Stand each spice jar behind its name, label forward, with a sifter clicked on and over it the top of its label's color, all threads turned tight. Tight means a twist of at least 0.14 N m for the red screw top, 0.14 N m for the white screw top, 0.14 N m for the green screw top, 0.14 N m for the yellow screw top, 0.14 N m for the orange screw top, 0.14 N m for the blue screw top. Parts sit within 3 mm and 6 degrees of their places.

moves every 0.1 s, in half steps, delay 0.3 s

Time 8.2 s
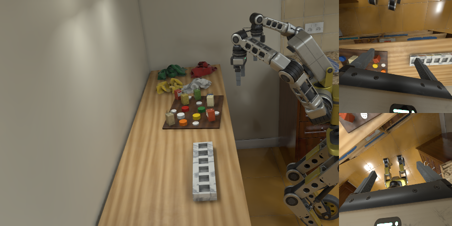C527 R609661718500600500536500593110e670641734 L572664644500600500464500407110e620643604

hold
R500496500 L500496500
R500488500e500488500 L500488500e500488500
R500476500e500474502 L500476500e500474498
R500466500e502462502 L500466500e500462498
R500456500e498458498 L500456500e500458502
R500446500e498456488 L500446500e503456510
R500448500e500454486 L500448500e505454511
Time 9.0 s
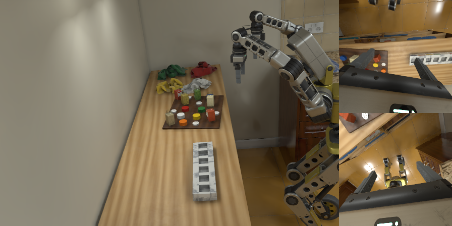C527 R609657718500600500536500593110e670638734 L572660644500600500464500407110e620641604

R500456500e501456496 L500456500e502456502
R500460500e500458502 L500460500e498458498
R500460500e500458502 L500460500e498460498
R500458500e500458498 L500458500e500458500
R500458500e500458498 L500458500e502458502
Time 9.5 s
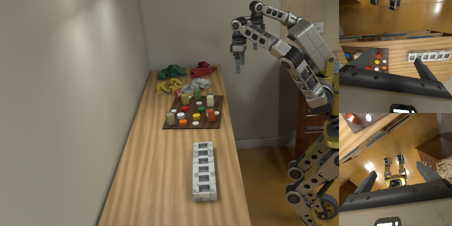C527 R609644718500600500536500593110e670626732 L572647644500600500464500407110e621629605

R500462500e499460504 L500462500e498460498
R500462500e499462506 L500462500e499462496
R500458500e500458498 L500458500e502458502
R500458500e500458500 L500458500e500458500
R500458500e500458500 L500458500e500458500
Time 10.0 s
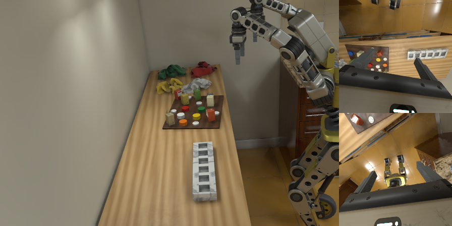C527 R609633717500600500536500593110e670615733 L572636644500600500464500407110e621617605

R500460500e500458502 L498460500e500460500
R500460500e500458500 L500460500e500458500
R500464500e499462510 L500464500e497462494
R500474500e502462512 L500474500e498464488
R500486500e503476508 L500486500e499476492
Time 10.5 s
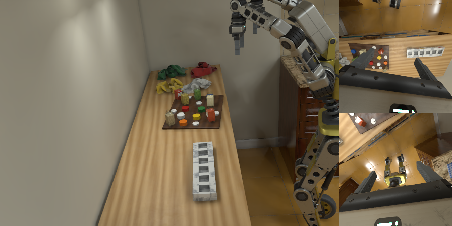C527 R609621717500600500536500593110e670603733 L571624644500600500464500407110e621606605

hold
hold
hold
hold
B501500501
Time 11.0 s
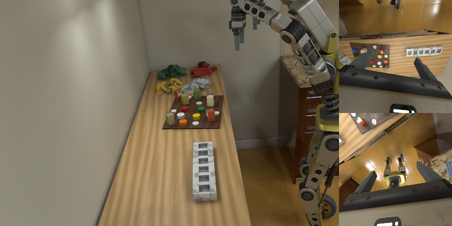C527 R609617717500600500536500593110e670596735 L572619644500600500464500407110e620599603

B507500505
B519500512
B533501521
B545501530
R492502501 B554502536
B560502539
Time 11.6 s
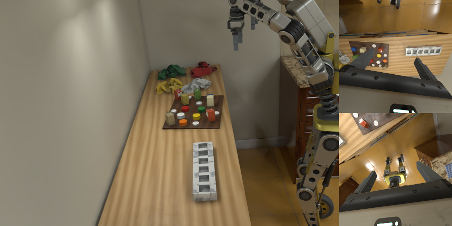C527 R604616717499600500534500594110e666596735 L568619643499600500466500406110e618599604

L498500498 B562502541
B560502540
B555502537
B548502532
B538501525
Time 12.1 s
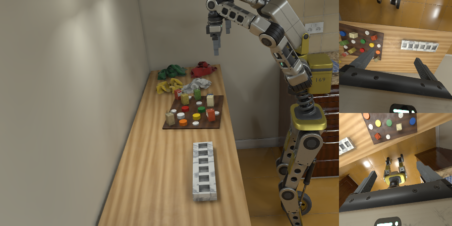C527 R565616713500600500520500598110e627596740 L541619635500600500480500402110e598599603

B525500517
L506498503 B511500507
B501500497
B498500485
B499500473
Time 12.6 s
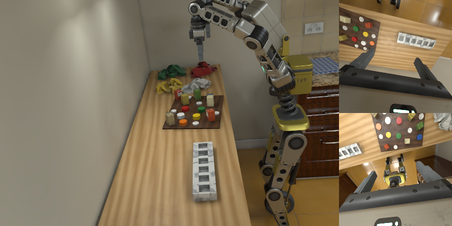C527 R540617707500600500510500599110e596596740 L523620626500600500490500401110e582599600

R497502504 L495502503 B501500462
B501500452
B501500443
L502498502 B500500435
R502500502 B500500429
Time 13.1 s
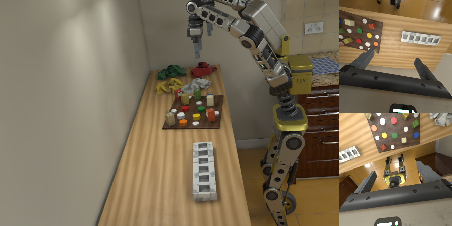C527 R545617716500600500520500598110e601596742 L520620637500600500481500402110e577599604

B500500425
B500500423
B500500423
B500500425
B500500429
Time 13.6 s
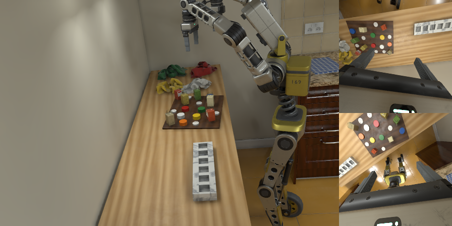C527 R560617738500600500544500590110e620596749 L515619669500600500456500410110e562599622

B500500435
B500500442
B500500451
B500500461
L498500498 B500500472
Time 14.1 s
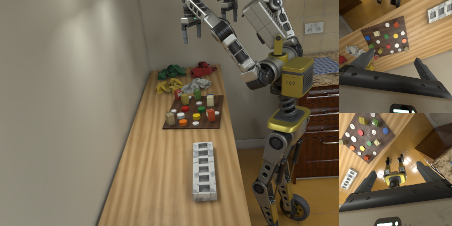C527 R580617756500600500567500575110e642596751 L519619701500600500434500425110e551599644

R498500498 B500500484
R496500497 L499500496
hold
hold
hold
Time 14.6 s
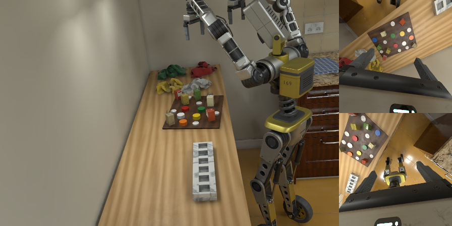C527 R590617762500600500575500567110e652596749 L523619714500600500426500433110e548599655

hold
hold
L497506504
L496518516496498501500
L494534527494494503500e483516524
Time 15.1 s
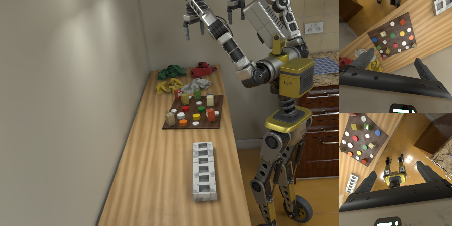C527 R589617762500600500574500567110e652596749 L523619713500600500426500433110e548599655

L491548539492494503500e474524531
L490562547492492503500e471530538
L490574555491490505500e468538546
L494584562493490505500e465548550
L495592566495490505500e463556551
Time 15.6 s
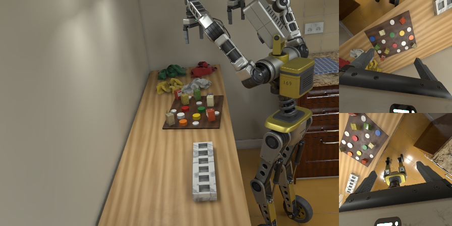C527 R589617761500600500574500567110e652596749 L521628720498600495428495430110e545602659

L499598566497488506500e463564551
L503602565499486504500e465570550
L508602562504486503500e468576544
L512598558506484501500e471578538
L513592552508484499500e475578533
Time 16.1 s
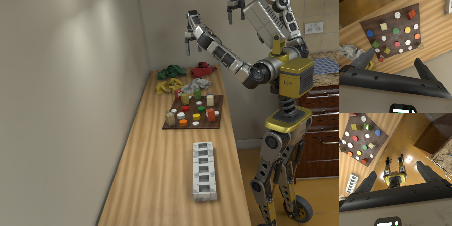C527 R589617761500600500574500567110e652596749 L520652737495599489437488423110e535616673

L514584548510484497500e478578527
L513574540511482495500e483570522
L512564532509482495500e488560515
L511552526506486497500e494550515
L507538519506490497500e495538509
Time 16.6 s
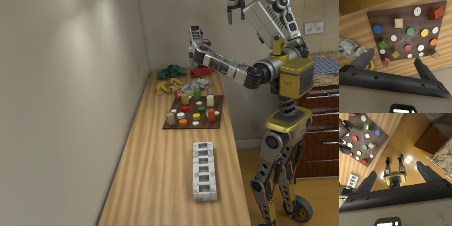C527 R589617761500600500574500567110e652596749 L523677751497600495449494414110e528637683

L504524513504492499500e497526504
L501512504
hold
hold
L510518483500496498500
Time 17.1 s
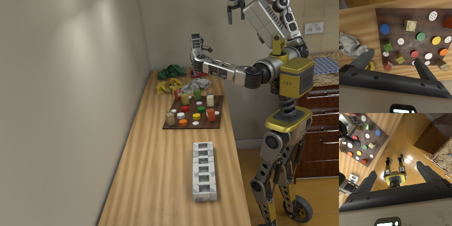C527 R589617761500600500574500567110e652596749 L525688757500600500459500409110e526649686

L523538465500492498460
L536558446500488498460
L543570435500486500470
L543572435500488500500
L538564447500488500500
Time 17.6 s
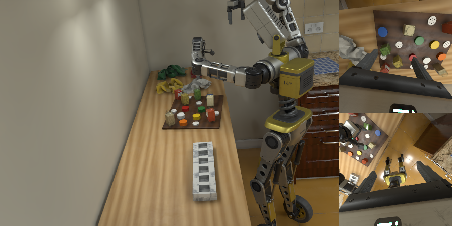C527 R589617762500600500574500567110e652596749 L529694752500600500463500407077e523652683

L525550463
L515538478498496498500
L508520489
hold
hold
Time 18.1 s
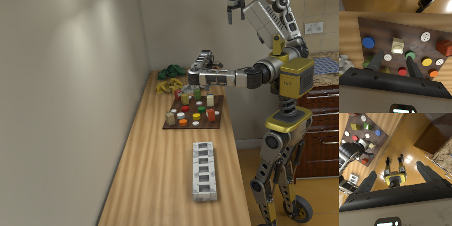C527 R589617761500600500574500567110e652596749 L538711738500600500472500404063e516661670

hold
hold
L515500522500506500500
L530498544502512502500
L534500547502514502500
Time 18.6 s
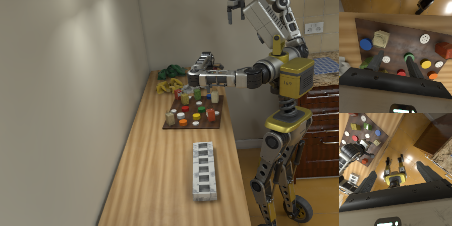C527 R589617761500600500574500567110e652596749 L539712737501600500473500404063e516662669

L527500536500510500500
L513502520500506500500
hold
L500500500
hold
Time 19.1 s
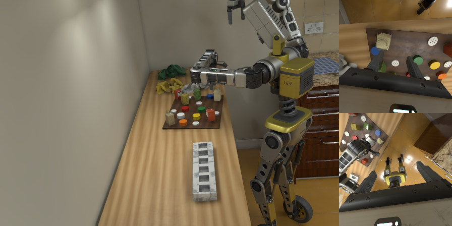C527 R590617762500600500574500567110e652596749 L545712746500600500464500407063e520662678

L504500503
L515498520
L527498538
L531500541
L526502532
L514500518
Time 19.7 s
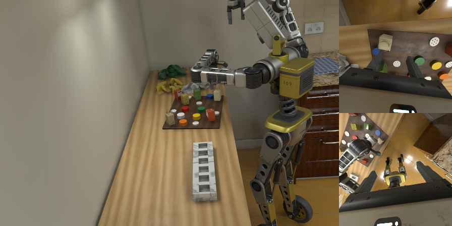C527 R589617761500600500574500567110e652596749 L547712748500600500464500407063e521662681

hold
L500500500
hold
L500504500
L498518500500498500500
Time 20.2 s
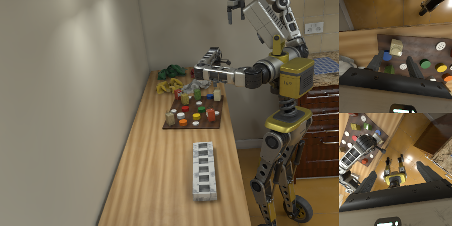C527 R589617761500600500574500567110e652596749 L552712755500600500464500407063e526662688

L498536500
L498550498500498500500
L500554498500496500500
L500548500
L500542500
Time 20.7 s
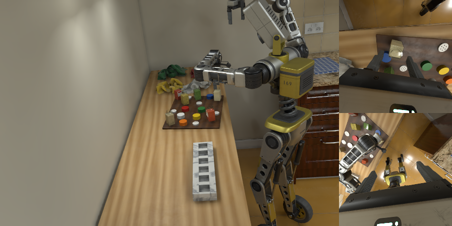C527 R589617761500600500574500567110e652596749 L552718755500600500465500406063e526664688

L500530500
L500520500
L500512500
hold
L500502500
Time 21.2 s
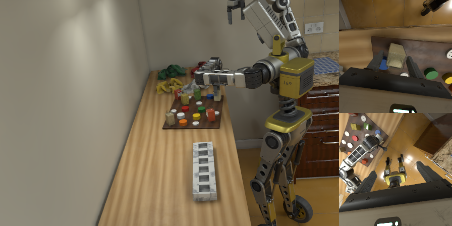C527 R589617761500600500574500567110e652596749 L552729755500600500466500406063e526670688

L500500500500500500460
L500500500500500500460
L500500500500500500460
L500500500500500500490
L500500500500500500490
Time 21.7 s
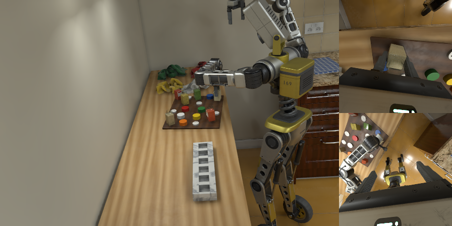C527 R589617761500600500574500567110e652596749 L552730755500600500466500406044e526671688

L500500500500500500490
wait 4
L500474500
L500446500
L498422498
L497414492500496498500
L487428476500488498500
L474450456498478500500
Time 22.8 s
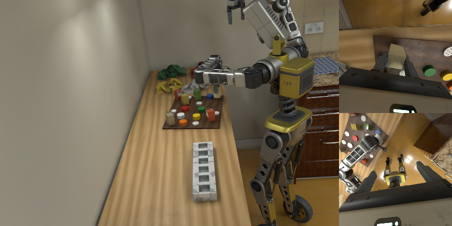C527 R589617762500600500574500567110e652596749 L552722755500600500466500406044e526668688

L457468428498466500500
L446476406500454500500
L440480391500448500500
L441480385498444500500
L443478383498442500500
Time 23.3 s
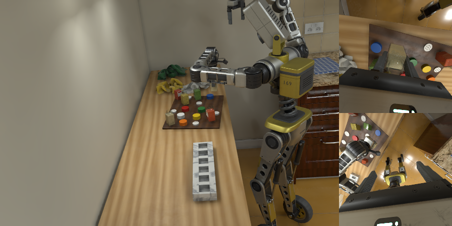C527 R589617762500600500574500567110e652596749 L545707743500600500486500401044e520660678

L445480382498442500500e487488373
L448486378500442500500
L450492376500442500500
L452496376498442500500
L454498377498440500500
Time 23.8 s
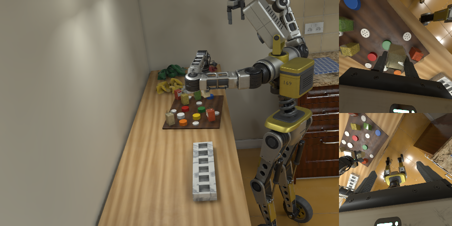C527 R589617762500600500574500567110e652596749 L529702711500600500538500408044e512659646

L458502375498440500500
L463504374500440500500
L465508372500440500500
L467512372498440500500
L471512373498440500500e585508413
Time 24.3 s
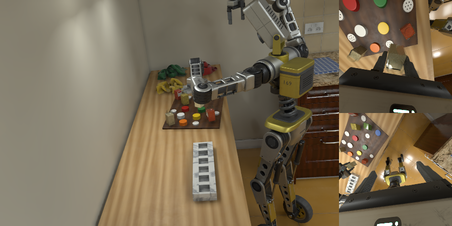C527 R589617761500600500574500567110e652596749 L517702678500600500582500442044e520660610

L475512371498440500500e589510423
L479514372500440500500e594508432
L481514370500440500500e594506448
L483514371498440500500e586504459
L485512371498440500500e577504468
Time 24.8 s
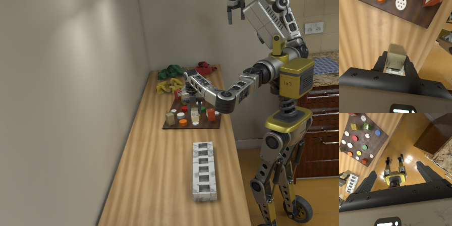C527 R589617761500600500574500567110e651597749 L509705643500600500600500495044e543662583

L491512370498440500500e570504477
L493512370498440500500e563504482
L497512370500440502500e556502487
L500514369500440502500e550502491
L504514369498442500500e535504495
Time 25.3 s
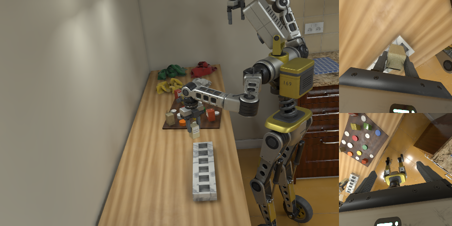C527 R589617761500600500574500567110e651597749 L505709607501600500586499551044e566664572

L507512372498442500500
L509512374498442500500
L511512376500444500500
L511512392500452500500e500502500
L510512413498460502500e498510502
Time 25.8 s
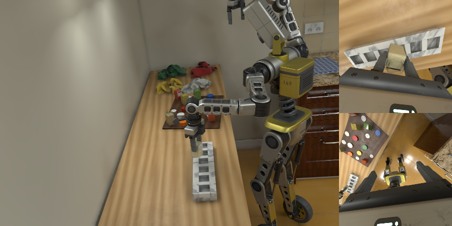C527 R589617761500600500574500567110e652596749 L506713571500600500546499589044e578664570

Re500498500 L506514438498472500500
L505518462498482500500
L500512482
hold
L500498502
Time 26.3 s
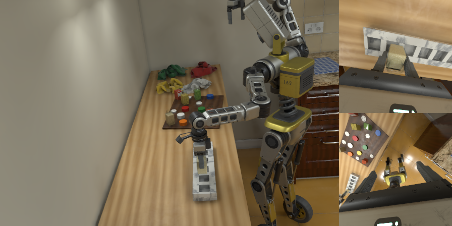C527 R590617761500600500574500567110e652595749 L509717547501600501509499600044e578665570

L500498502500500500500
L500500502
L500504500
L500508498
L500508498
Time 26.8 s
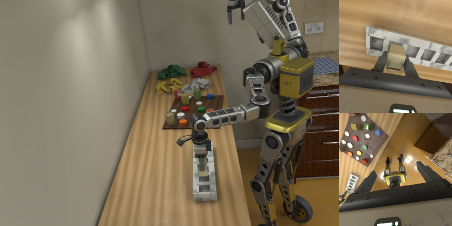C527 R589617761500600500574500567110e652596749 L510718546500600500507500600044e577666570

L498510500
L500510500
L500508500
L500508500
L500510500
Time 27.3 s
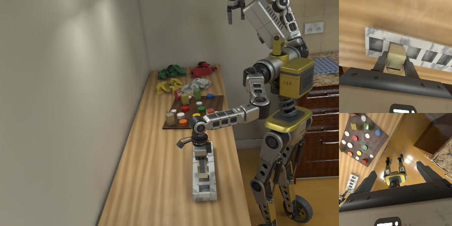C527 R589617761500600500574500567110e652596749 L509721546500600500507500600044e577667570

L500510500
L500510500
L500508500
L498510502
L498514502
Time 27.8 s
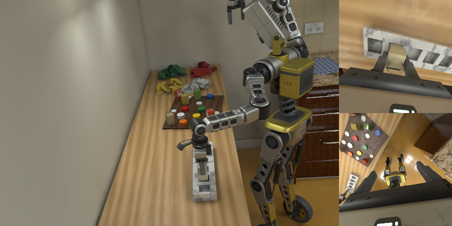C527 R589617761500600500574500567110e652596749 L510723545501600500507500600044e577668570

L498512502
L498508502
L498508502
L498510502
L498512502
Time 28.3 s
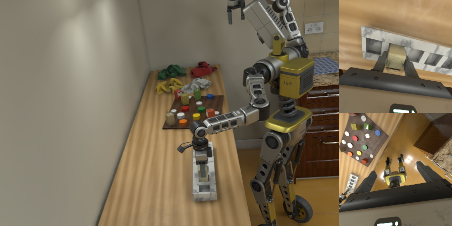C527 R590617761500600500574500567110e652596749 L510726545501600500507500600044e577669570

L498510502
L498512502
hold
L498500500
hold
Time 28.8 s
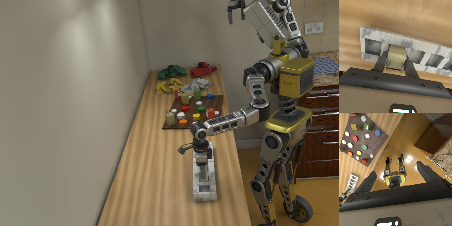C527 R590617762500600500574500567110e652596749 L510728545500600500507500600044e577670570

hold
hold
hold
hold
L498502502500500500510
L498502502500500500507
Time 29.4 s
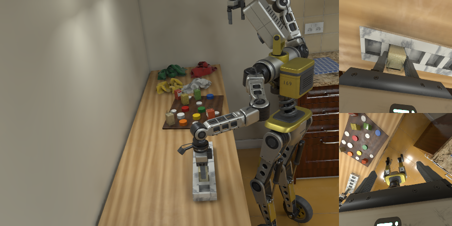C527 R590617762500600500574500567110e652596749 L510728545501600500507500600044e577669570

hold
hold
L502494500
L500470500
L500444500500500502511
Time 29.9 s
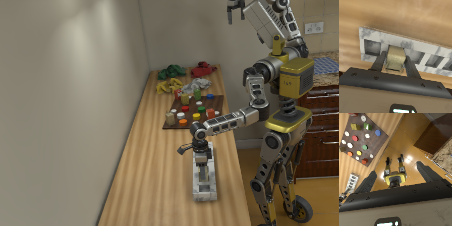C527 R589617761500600500574500567110e652596749 L509728546501600500507500600051e577669570

L500426502500502502500
L499420508500504500500e498470498
L492438527500508498500e494480501
L485462552500516498500e494490501
L479484582500526500500e496496499
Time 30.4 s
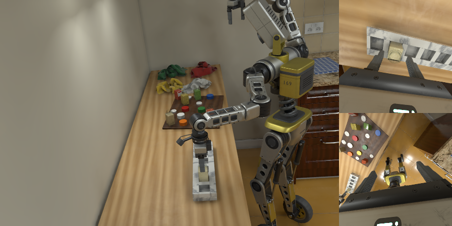C527 R590617761500600500574500567110e652596749 L509715546500600500508500600062e578665570

L476496606500532500500e494502501
L479502622500536500500e488506502
L484502629502538500500e486506502
L494502632502538500500e479502503
L500502633502536500500e473500504
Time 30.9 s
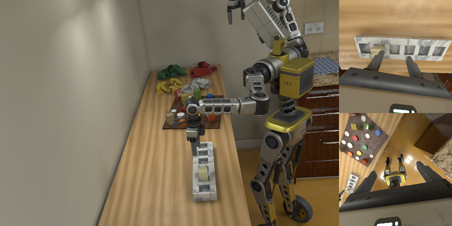C527 R590617761500600500574500567110e652596749 L505708566500600499529501596062e576662570

L506504632500536498500e465504507
L512504633500536498500e458504508
L518502632502534500500e452502514
L525502631502534500500e445498517
L529502629502532500500e436498524
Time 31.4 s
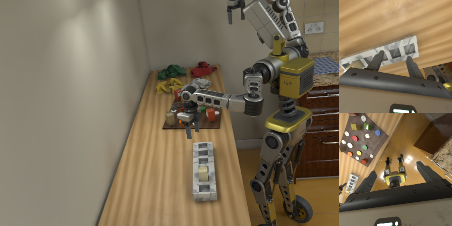C527 R589617761500600500574500567110e652596749 L504709602500600499561501579062e570663571

L533502628502532498500e427498530
L537502628502530500500e418496541
L541502627500530500500e412496553
L546502625500530500500e406498566
L548502624502528498500
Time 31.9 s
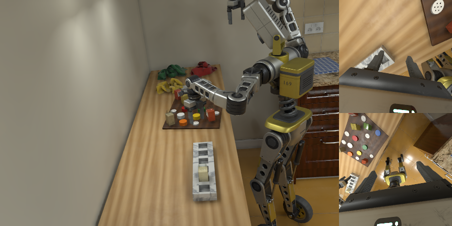C527 R589617761500600500574500567110e652596749 L512709638500600500582500557062e554662577

L550502620502526498500
L549502614502526500500
L545504599500524500500
L539506582500518500500e453498591
L528512558502512500500e471496563
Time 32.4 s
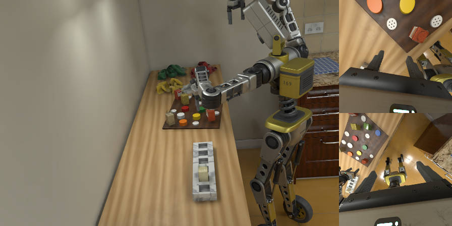C527 R589617761500600500574500567110e651596749 L525710671500600500594500533062e528662596

L517514537502508500500
L508510517
hold
hold
hold
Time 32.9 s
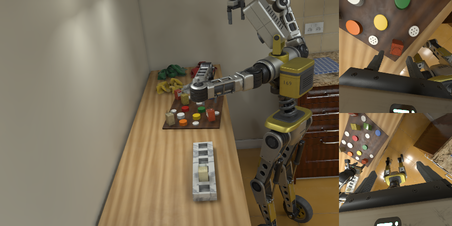C527 R589617761500600500574500567110e652596749 L533712688500600500598500520062e516661618

hold
L502518498
L504536499
L504548499
L502552498
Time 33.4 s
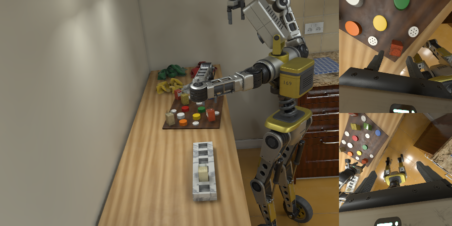C527 R589617761500600500574500567110e652596749 L533713688500600500598500521062e516662618

L502550500
L500542500
L500530500
L500518500
L500510500
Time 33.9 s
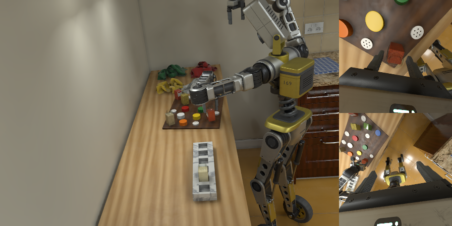C527 R589617761500600500574500567110e652596749 L534726688500600500598500521062e516665618

L500506500
hold
hold
L500500500500500500460
L500500500500500500460
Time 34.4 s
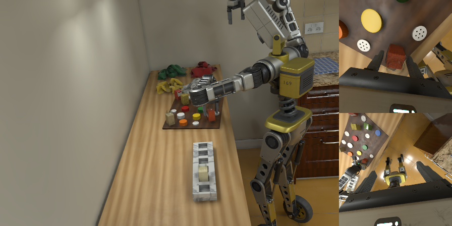C527 R589617761500600500574500567110e652596749 L534730688500600500598500521062e516667618

L500500500500500500460
L500500500500500500490
L500500500500500500490
L500500500500500500490
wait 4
L498474498
L497452494500496500500
L490448483500484500500
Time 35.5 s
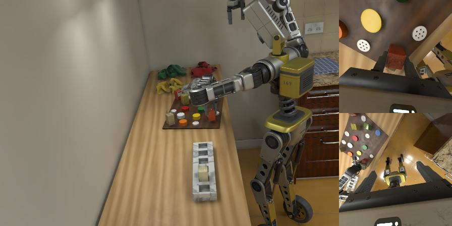C527 R589617761500600500574500567110e652596749 L534730688500600500598500521044e516667618

L483460465500470500500
L472476440500448500500
L462488420500430500500
L459494404500416498500
L458496395500410500500
